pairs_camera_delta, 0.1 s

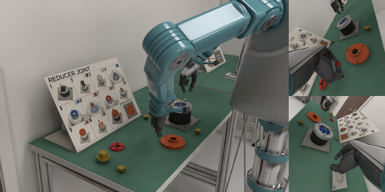R 215 -32 1460, -3 93 35, -88 15 -45, 10, tips 16 29 124, 15 65 126, 7 43 74. L 48 141 1096, -3 92 39, 16 39 -91, 8, tips 18 -30 106, 18 -62 108, 6 -44 66. Base. Camera 589, 3 -93 -36

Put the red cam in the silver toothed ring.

R: position x=+0 y=+0 z=+0 grip=+1 thumb thumb_x=+0 thumb_y=-1 thumb_z=+0 index index_x=+0 index_y=+1 index_z=-1 middle middle_x=+0 middle_y=+0 middle_z=+0 | L: position x=+19 y=-23 z=+35 rotation rx=-0.1 ry=+2.5 rz=+0.6 grip=-3 thumb thumb_x=+0 thumb_y=-1 thumb_z=-1 index index_x=+1 index_y=+4 index_z=-2 middle middle_x=+0 middle_y=+0 middle_z=+0
